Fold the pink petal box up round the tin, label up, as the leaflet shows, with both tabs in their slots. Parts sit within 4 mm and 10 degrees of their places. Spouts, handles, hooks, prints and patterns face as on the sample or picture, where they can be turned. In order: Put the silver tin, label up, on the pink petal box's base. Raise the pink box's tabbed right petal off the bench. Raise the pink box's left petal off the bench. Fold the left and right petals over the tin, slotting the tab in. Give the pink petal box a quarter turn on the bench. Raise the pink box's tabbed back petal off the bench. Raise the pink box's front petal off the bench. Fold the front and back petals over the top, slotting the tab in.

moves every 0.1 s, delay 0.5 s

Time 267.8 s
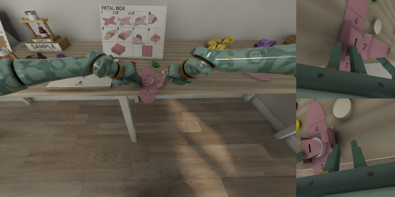C548 R526582362474577558595531501024e602522294 L490584360555570545579438500019e401535294 E499548

R485502500500500512500
R485502500500500512500
R487500500
R490499499500500503500
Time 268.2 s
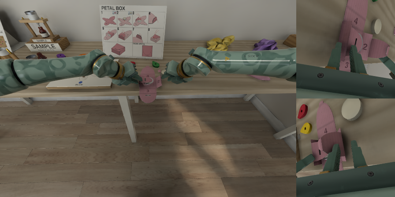C548 R521581363463572558590544501024e603526294 L490584360555570545579438500019e401535294 E499548

R493499499
R495500499
R496500500e496497502
R496500500
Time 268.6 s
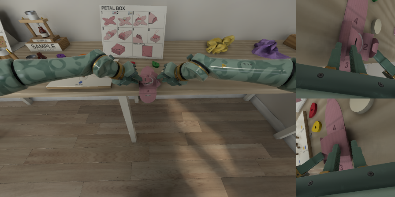C548 R514582363451565558580560501024e603534294 L490584360555570545579438500019e401535294 E499548

R496500499
R498501499
R499501500 L499501499500500500500
hold
